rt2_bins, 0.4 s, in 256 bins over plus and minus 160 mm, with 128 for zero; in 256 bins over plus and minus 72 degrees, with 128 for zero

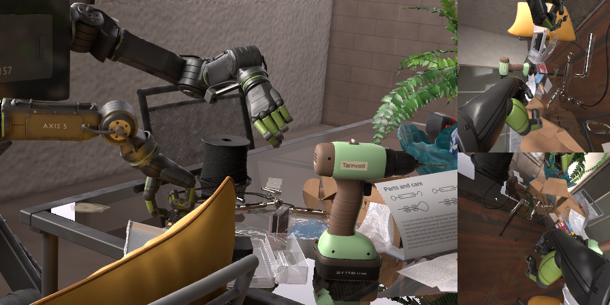R 553 -23 11, 3 4 -100, 49 87 4, 4, tips 18 33 106, 18 61 108, 7 44 72, -10 39 63, -22 40 56. L 610 250 119, 56 24 -80, -47 88 -6, 13, tips 17 -27 106, 17 -67 107, 7 -43 74, -10 -40 66, -21 -40 59. Camera 1435 -1062 481, -57 78 -24, 80 60 7

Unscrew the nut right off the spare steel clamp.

0 127 127 128 129 128 60 243 128 128 128 128 128 128 128 128 129 128 128 129 128 128 129 128 128 128 128 128 128 219 128 128 128 128 128 128 128 128 128 128 128 128 128 128 128
